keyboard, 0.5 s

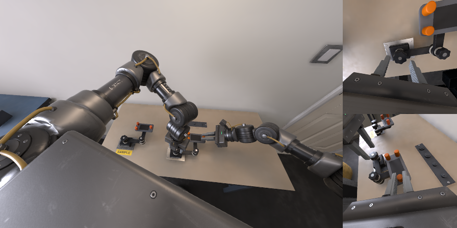R 189 599 305, -76 61 22, 28 -1 96, 15. L 26 606 242, 0 100 0, 88 0 -48, 53. Head 25 52. Camera 700, 0 78 62, 100 0 0

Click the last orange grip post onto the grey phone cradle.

R> x7 L> f14 w1 q1
